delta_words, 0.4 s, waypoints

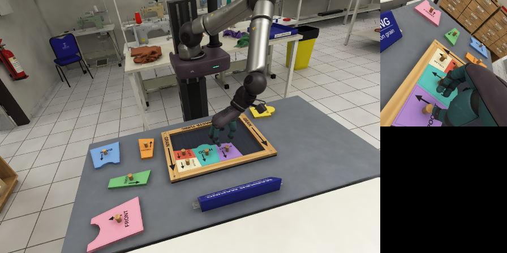R 62 521 603, -6 100 -5, -97 -7 -24, 25, tips 15 26 124, 24 66 125, 6 66 125, -10 41 60, -22 40 55. Base. Camera 1431, -7 59 81, 99 12 0

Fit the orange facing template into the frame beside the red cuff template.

R left 147 up 21 away 35 tipnear 15 cw 14 tipright 4 close 1t500501499i499501500m500500500r500498506l501499505 B500500500
